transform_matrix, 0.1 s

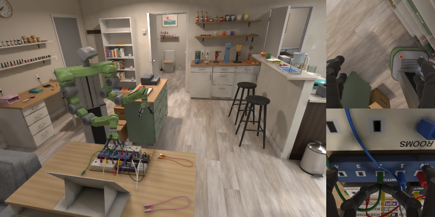R 563 -69 856, 29 -31 -91, 72 69 -1, 126, tips 18 -84 142, 18 82 143, -18 8 142, -18 -10 143. L 360 386 942, 0 0 -100, 0 -100 0, 126, tips 18 74 147, 18 -74 147, -18 -74 147, -18 74 147. Base. Camera 1777 -419 1775, -73 53 -43, 60 80 -4
right matrix: -0.632 0.720 0.285 0.563 0.652 0.694 -0.307 -0.069 -0.419 -0.008 -0.908 0.856; gripper: 0.126; thumb: 0.018 -0.084 0.142; index: 0.018 0.082 0.143; middle: -0.018 0.008 0.142; ring: -0.018 -0.010 0.143
left matrix: 1.000 -0.001 0.002 0.360 -0.001 -1.000 -0.001 0.386 0.002 0.001 -1.000 0.942; gripper: 0.126; thumb: 0.018 0.074 0.147; index: 0.018 -0.074 0.147; middle: -0.018 -0.074 0.147; ring: -0.018 0.074 0.147
base: 0.000 0.000 0.000

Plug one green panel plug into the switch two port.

right matrix: -0.646 0.718 0.260 0.561 0.654 0.696 -0.296 -0.068 -0.394 -0.021 -0.919 0.846; thumb: 0.018 -0.083 0.143; middle: -0.018 -0.005 0.136; ring: -0.018 0.003 0.139
left matrix: 1.000 -0.001 -0.001 0.362 -0.001 -1.000 0.000 0.386 -0.001 0.000 -1.000 0.941
